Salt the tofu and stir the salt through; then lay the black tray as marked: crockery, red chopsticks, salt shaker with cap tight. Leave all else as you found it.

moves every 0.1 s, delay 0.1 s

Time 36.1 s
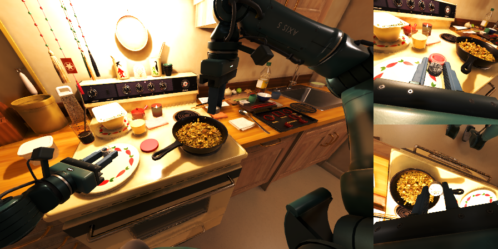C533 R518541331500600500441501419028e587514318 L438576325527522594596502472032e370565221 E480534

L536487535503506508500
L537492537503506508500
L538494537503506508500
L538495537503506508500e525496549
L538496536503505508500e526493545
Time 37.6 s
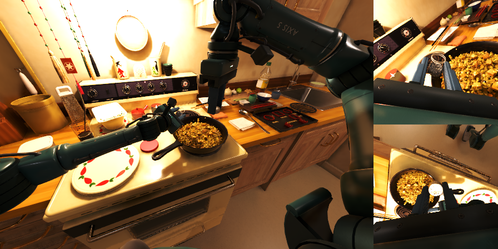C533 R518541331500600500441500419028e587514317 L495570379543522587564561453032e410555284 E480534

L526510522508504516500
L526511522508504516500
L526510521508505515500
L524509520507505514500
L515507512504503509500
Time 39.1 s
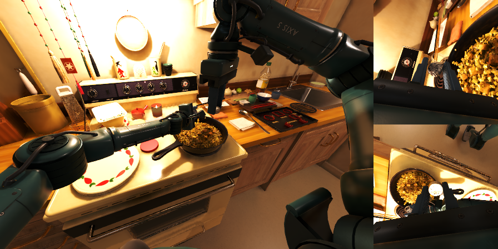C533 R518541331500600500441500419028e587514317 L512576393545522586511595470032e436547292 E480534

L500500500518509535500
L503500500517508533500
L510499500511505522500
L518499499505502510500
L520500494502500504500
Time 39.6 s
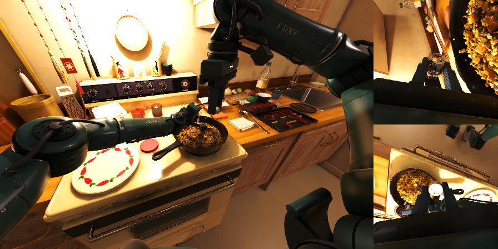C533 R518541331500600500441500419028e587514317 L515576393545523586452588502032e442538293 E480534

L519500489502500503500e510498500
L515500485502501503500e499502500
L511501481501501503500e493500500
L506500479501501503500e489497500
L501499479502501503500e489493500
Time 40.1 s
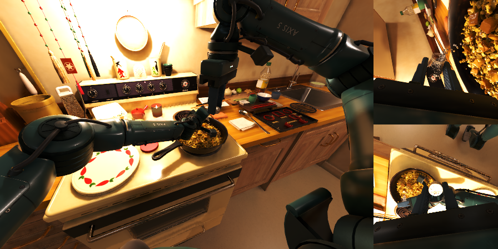C533 R518541331500600500441500419028e587514317 L523576386544523587446584506032e445537293 E480534

L495499479502501503500e485490499
L490499481502501503500e481491498
L485500485502501503500
L482501489501501504500
L479500495501501503500
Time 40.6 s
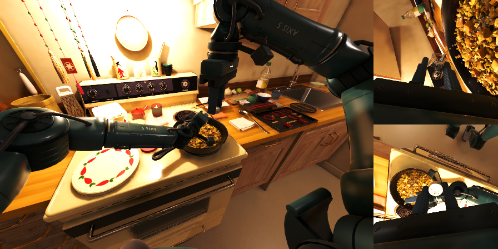C533 R518541331500600500441500419028e587514317 L518576376545522587441581510032e436533292 E480534

L478500500501500502500
L479500505501500501500
L481500511
L484500516
L488500517498499497500
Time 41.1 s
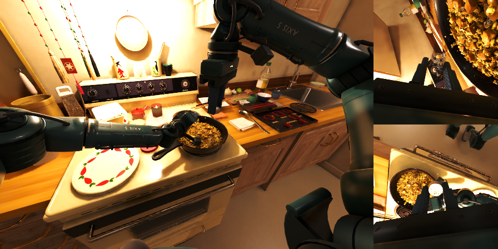C533 R518541331500600500441500419028e587514317 L508576377544522587439579511032e427532291 E480534

L494500511490495481500
L498500504482491464500
L499501501478489456500e489533498
L498501500477489454500
L499501500477489454500
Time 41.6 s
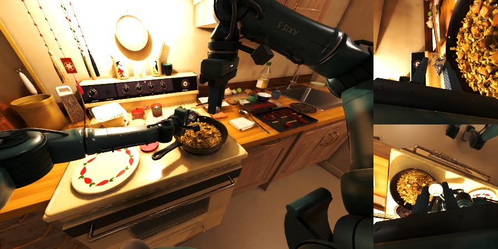C533 R518541331500600500441500419028e587514317 L505575382544523587488597481032e423543290 E480534

L499500500479489457500e498532496
L500500500487493474500
L500500500496498491500
L500500500500500499500
hold
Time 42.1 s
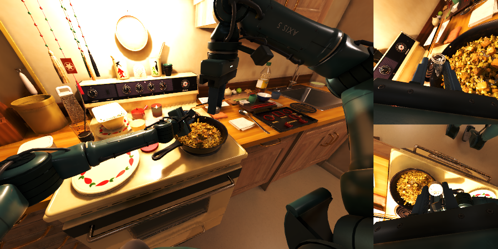C533 R518541331500600500441500419028e587514317 L505576382545522587539583459032e421556288 E480534

hold
R490500499 L495497485496499494500
R481499498 L491493471492499487500
R476499497 L487492466491499484500
R476499498 L488492466491499484500
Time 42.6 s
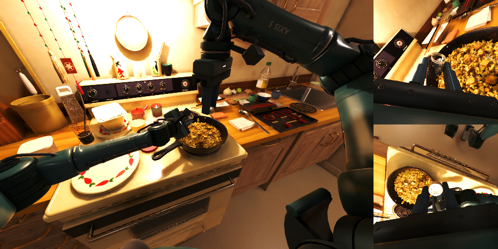C533 R513541330500600500441500419028e584513319 L502574374546523586548574454032e416557286 E480534

R477499499e481491504 L490492466490498484500
R477499498 L489492465490498483500
R477499498 L489492465490499483500
R477500498 L489492466490499484500
R477500499 L489491466490499484500e480509482
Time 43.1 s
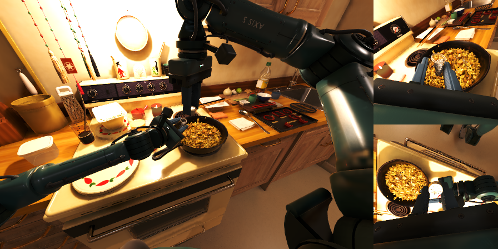C533 R500541329500600500441500419028e573509322 L496569355551524583569546444032e402564277 E480534

R478501498 L489492466491499484500e481509481
R479505498 L489492466491499484500
R481509498 L489492465490498484500
R484513499 L489491465490498483500
R487516499 L490492468491499485500
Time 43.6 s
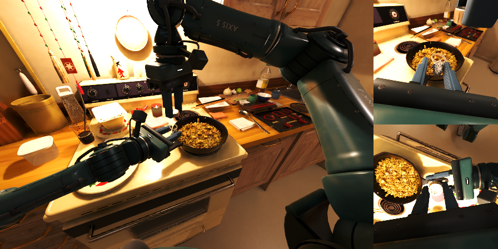C533 R489543328500600500441500419028e562508324 L490565338555524580579517441032e392569267 E480534

R489518498 L494495481495499491500
R491517498 L498499493498500496500
R495511499
L500500501
R500500500
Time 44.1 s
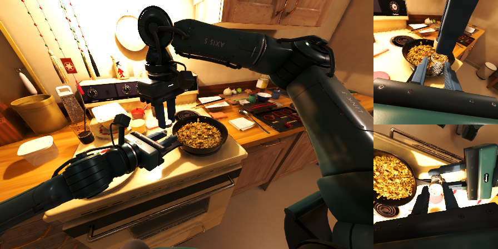C533 R484551327500600500441500419028e558511325 L487563329558522579581499441032e388573261 E480534

hold
hold
hold
R500500500
R499504500
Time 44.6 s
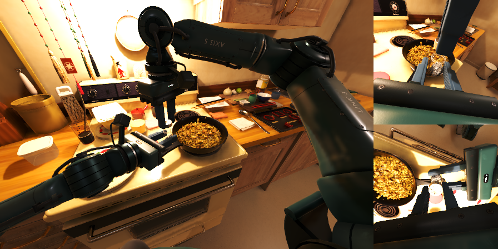C533 R484551328500600500441500419028e558511326 L487563330558522579581500441032e388573261 E480534

R498508501500499500500
R499508501500493500500
R499507500500487500500
R500506500500484500500
R500506500500485500500
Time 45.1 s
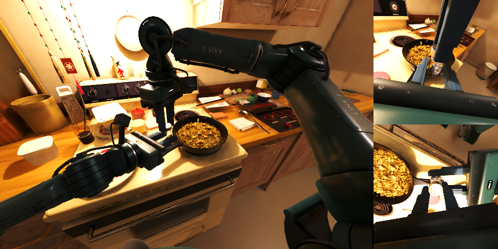C533 R483554328500600500450500413028e558513326 L487563330558522579581500441032e388573261 E480534

R500505500500491500500
hold
hold
hold
hold
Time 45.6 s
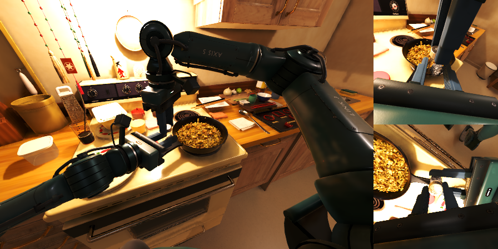C533 R483555328500600500463500407028e558515327 L487563330558522579581500441032e388573261 E480534

hold
hold
hold
hold
hold
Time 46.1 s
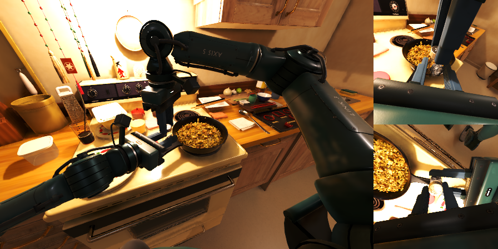C533 R483555328500600500463500407028e558515327 L487563330558522579581500441032e388573261 E480534

R500504500
hold
R500503501
R501503500 L500498499500500500500
R502503500
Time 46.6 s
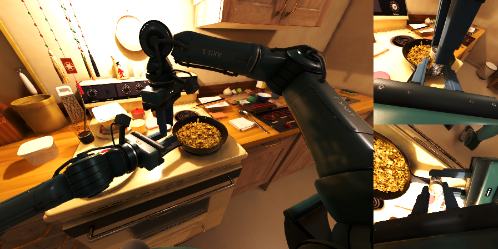C533 R483555328500600500463500407028e558515327 L487563330558522579581500441032e388573261 E480534

R502503499
hold
R500503499
hold
R499503500
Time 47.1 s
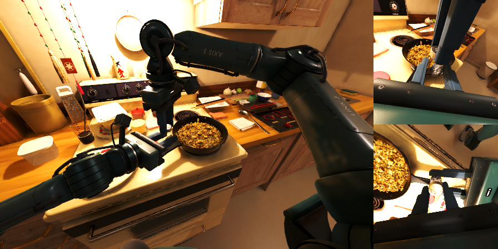C533 R483555328500600500463500407028e558515327 L487563330558523579581500441032e388573261 E480534

R498503500
R499504501
R500503501 L501499500
R500503502
R500503502
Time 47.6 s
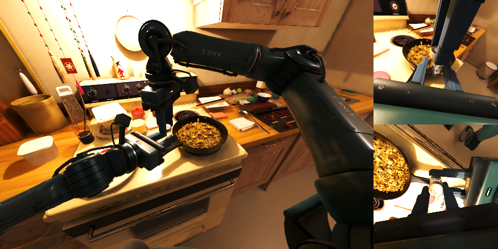C533 R483555328500600500463500407028e558515327 L487563330557523579581500441032e388573261 E480534

R501503502
hold
R502503502
R503503501
R503503501
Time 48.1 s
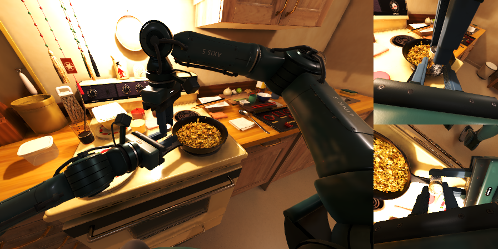C533 R483555328500600500463499407028e558515327 L487563330557523579581500441032e389573261 E480534

R503503501
R503504500
hold
R502503499
R501503500
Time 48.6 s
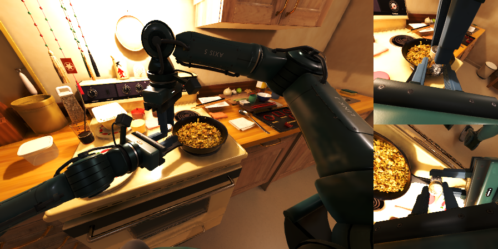C533 R484555328499600500463500407028e559515327 L488563330558523578581500441032e389573261 E480534

hold
hold
hold
R500503500
R501503499
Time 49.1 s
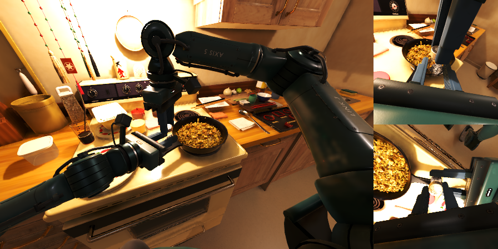C533 R484555328499600500463500407028e559515327 L488563330558523579581500441032e389573261 E480534

R501503498
R500503498
R500502501
hold
R501502501
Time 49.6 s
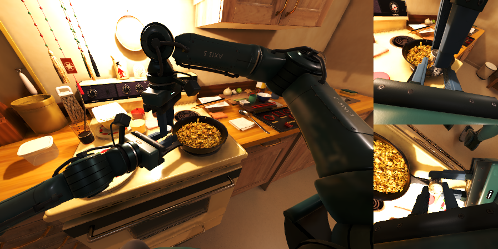C533 R484556327500600500463500407028e558516327 L487563330558522579581500441032e389573261 E480534

R501502501501501500500
R500502500
R500503500
R500503500500500500500
R500503500
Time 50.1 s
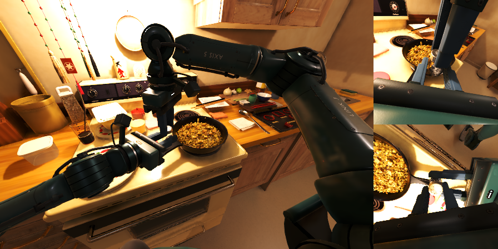C533 R484556327499600500462500407028e559516327 L487563330558522579581500441032e389573261 E480534

R500503500
R500504500500500500500
hold
hold
R500503500
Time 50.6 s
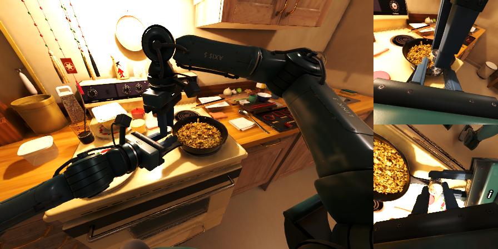C533 R484557327499600500462499407028e559516327 L487563330557523579581500441032e389573261 E480534

R500500500 L500500500500500500500
hold
hold
hold
hold
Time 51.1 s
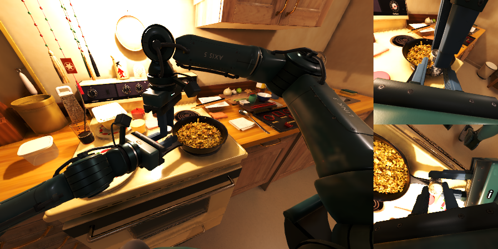C533 R484557327499600500462499407028e559516327 L487563330557523579581500441032e389573261 E480534

hold
R500501500500511500500
R500501500499526500500
R500501500499538500500
R500500500499544500500
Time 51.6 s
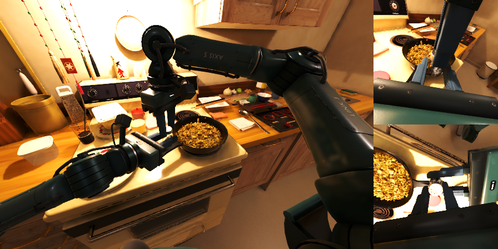C533 R484557328499600499440499420028e559516327 L487564330557523578581500441032e389573261 E480534

R500501500499547500500
R500501500499548500500
R500501499499548500500
R500501499499547500500
R499501499499547500500
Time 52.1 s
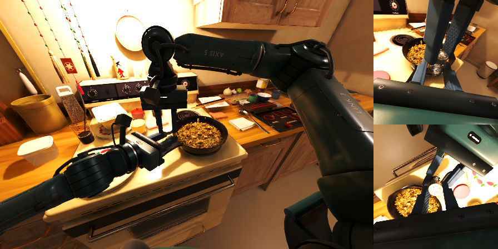C533 R484557328499600500400499495028e559512326 L487564330557523578581500441032e389573261 E480534

R499502500499548501500
R499501500499547501500
R500501500499548501500
R500501499500548500500
R499501499500547500500
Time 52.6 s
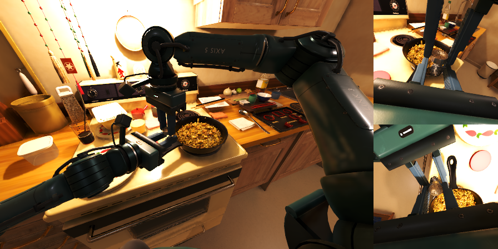C533 R484557328499600499434500575028e560509324 L487564330557523579581500441032e388573261 E480534

R499501500499547501500
R499501500499547501500
R500501500499548501500
R499501500499548500500
R499501500499548500500
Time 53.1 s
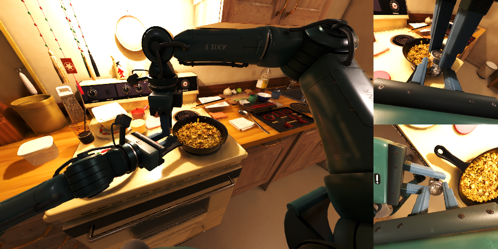C533 R484557327499600499517501599028e560505322 L487564330557523579581500441032e388573261 E480534

R499501500500547500500
R500501499499547500500
R499501499499547500500
R499501500499548500500
R499501500499547500500
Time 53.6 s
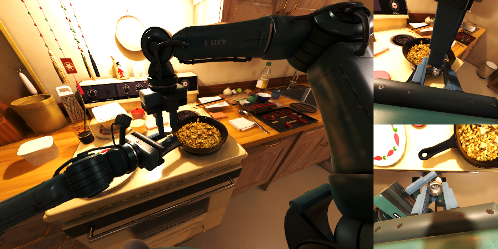C533 R484557327500600500587501549028e560500319 L487564330557523579581500441032e388573261 E480534

R499501500499548501500
R499501500499548501500
R499500500499547500500
R499500499499547500500
R499501499500548501500
